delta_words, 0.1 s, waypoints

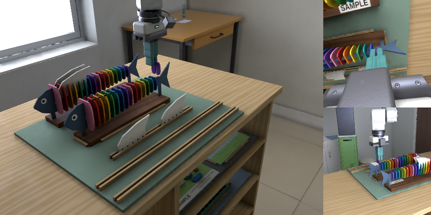R -37 315 884, 0 100 0, 65 0 76, 3. Camera 1259, -1 48 88, 100 2 0

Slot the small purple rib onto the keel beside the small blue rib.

R down 5 tipaway 0 close 3
